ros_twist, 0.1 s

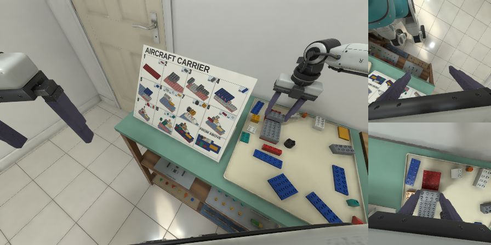R 523 -428 51, -1 0 -100, -55 -84 0, 62. L 340 250 243, 0 0 -100, 0 100 0, 128. Base. Camera 147 -7 498, 64 -6 -77, -9 -100 0

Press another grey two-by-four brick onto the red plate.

right_twist: {linear: {x: 0.005, y: 0.003, z: -0.033}, angular: {x: 0.00, y: 0.00, z: 0.00}}
right_gripper: {position: 0.051}
left_twist: {linear: {x: 0.000, y: 0.000, z: 0.000}, angular: {x: 0.00, y: 0.00, z: 0.00}}
left_gripper: {position: 0.128}
cmd_vel: {linear: {x: 0.000, y: 0.000}, angular: {z: 0.00}}
